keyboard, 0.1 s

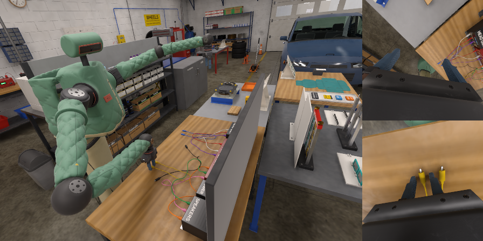R -273 800 842, -1 100 0, 42 1 91, 33. L 202 345 1536, -1 100 0, 10 0 -99, 110. Base. Camera 814, -5 49 87, 100 10 0

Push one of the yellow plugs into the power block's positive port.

R> r1 x33
